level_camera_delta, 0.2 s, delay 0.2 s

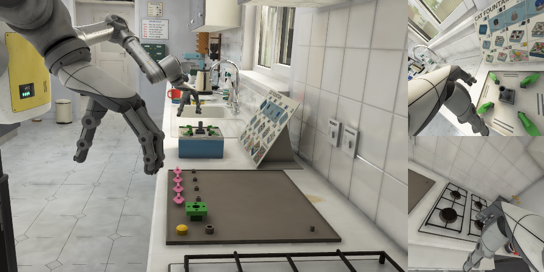R -126 177 528, 0 100 0, 97 0 -25, 104, tips 9 -10 133, 25 112 135, 6 113 135, -11 113 131. L -54 309 1582, 0 100 -1, -64 0 -76, 104, tips 9 10 133, 25 -111 135, 7 -112 135, -11 -43 71. Base. Camera 479, 1 25 97, 100 -3 0

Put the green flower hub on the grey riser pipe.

R500500500t500500500i500500500m500500500r500500500 L503495453500506500479t503487501i500511500m500511500r500500500 B500500500
